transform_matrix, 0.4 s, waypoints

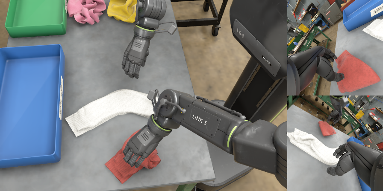R 408 -164 921, 0 0 -100, 79 61 0, 40, tips 13 13 104, 17 66 105, 4 66 106, -10 66 102, -23 68 92. L 532 75 898, 2 0 -100, -98 -18 -2, 49, tips 13 -8 104, 18 -70 105, 4 -70 105, -10 -71 102, -23 -72 92. Base. Camera 660 309 1626, -26 -46 -85, -89 46 3
right matrix: -0.608 0.794 0.001 0.408 0.794 0.608 -0.003 -0.164 -0.003 -0.001 -1.000 0.921; gripper: 0.040; thumb: 0.013 0.013 0.104; index: 0.017 0.066 0.105; middle: 0.004 0.066 0.106; ring: -0.010 0.066 0.102; little: -0.023 0.068 0.092
left matrix: 0.180 -0.984 0.018 0.532 -0.984 -0.180 0.002 0.075 0.001 -0.018 -1.000 0.898; gripper: 0.049; thumb: 0.013 -0.008 0.104; index: 0.018 -0.070 0.105; middle: 0.004 -0.070 0.105; ring: -0.010 -0.071 0.102; little: -0.023 -0.072 0.092
base: 0.000 0.000 0.000

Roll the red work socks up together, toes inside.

right matrix: -0.608 0.794 0.002 0.408 0.794 0.608 -0.004 -0.164 -0.004 -0.001 -1.000 0.921; thumb: 0.013 0.012 0.105
left matrix: 0.002 -0.963 0.271 0.488 -1.000 0.000 0.004 0.066 -0.004 -0.271 -0.963 0.882; gripper: 0.050
